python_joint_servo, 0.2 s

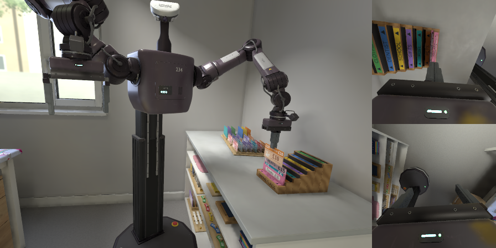R joints 18 135 -9 130 -68 41 127, 318 -383 1134, 0 0 -100, 0 -100 0, 110. L joints -40 135 15 108 -48 21 112, 452 350 964, 0 0 -100, -46 -89 0, 0. Torso joints 760. Base. Camera 856 -438 1198, -79 58 -19, 58 81 4
right.servo_j([0.311, 2.364, -0.150, 2.269, -1.191, 0.708, 2.219])
right.gripper.move(0.110)
left.servo_j([-0.699, 2.356, 0.270, 1.891, -0.842, 0.370, 1.948])
left.gripper.move(0.000)
torso.move(0.760)
base.move(0.000, 0.000, 0.000)

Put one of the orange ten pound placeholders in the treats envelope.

left.servo_j([-0.763, 2.354, 0.272, 1.864, -0.807, 0.340, 1.941])
